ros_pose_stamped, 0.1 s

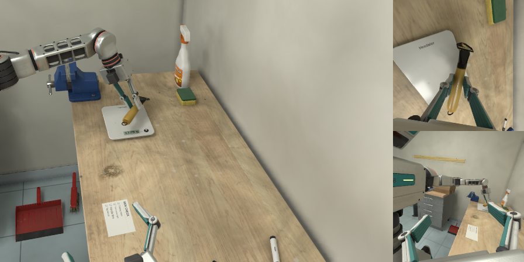R 449 -52 1149, -28 96 -7, 89 29 34, 144. L 643 655 970, 39 -18 -90, 76 -50 42, 26. Camera 418 -552 1753, 30 75 -58, 95 -31 9
right_pose: {position: {x: 0.4488, y: -0.0516, z: 1.1491}, orientation: {x: -0.329, y: -0.653, z: -0.499, w: 0.466}}
right_gripper: {position: 0.1439}
left_pose: {position: {x: 0.6434, y: 0.6553, z: 0.9700}, orientation: {x: 0.855, y: 0.470, z: 0.132, w: 0.175}}
left_gripper: {position: 0.0263}

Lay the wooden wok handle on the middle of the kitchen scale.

right_pose: {position: {x: 0.4489, y: -0.0517, z: 1.1490}, orientation: {x: -0.329, y: -0.653, z: -0.499, w: 0.466}}
left_pose: {position: {x: 0.6198, y: 0.6742, z: 0.9599}, orientation: {x: 0.863, y: 0.456, z: 0.127, w: 0.176}}
left_gripper: {position: 0.0005}
